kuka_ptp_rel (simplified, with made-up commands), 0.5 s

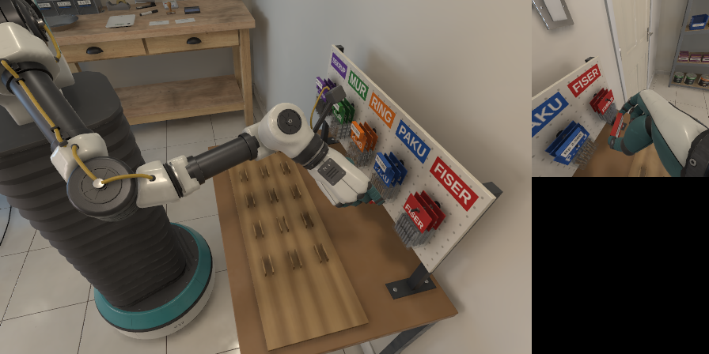R joints 4 57 89 8 -65 125, 481 -665 286, 70 -12 -71, -17 -98 0, 29, tips 15 16 124, 15 75 125, 7 45 62, -10 43 56, -22 42 51. Torso joints 450. Base. Camera 97 -874 716, 38 59 -71, 83 -55 -1

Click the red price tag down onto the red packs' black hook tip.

PTP_REL {A1 13.55, A2 -3.88, A3 -12.83, A4 -4.33, A5 -1.86, A6 -5.79}
GRIP(13.3)
